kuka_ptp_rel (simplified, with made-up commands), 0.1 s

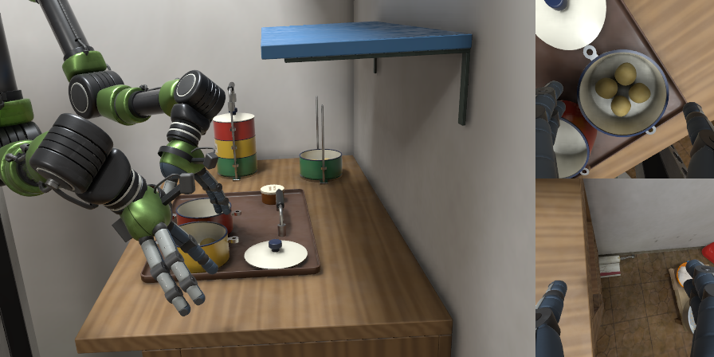R joints 61 -2 109 44 -107 39, 390 -537 119, 53 -30 -79, -22 -95 21, 126, tips 0 -75 146, 12 74 147, -12 74 147. L joints -49 23 77 40 -92 90, 390 -245 92, 9 -11 -99, -78 -63 0, 126, tips 0 75 145, 12 -74 147, -12 -74 146. Torso joints 683. Base. Camera 393 -1177 467, 14 94 -31, 98 -17 -5

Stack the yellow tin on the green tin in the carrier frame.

L: PTP_REL {A1 0.05, A2 0.03, A3 -1.78, A4 0.01, A5 1.30, A6 -1.17}
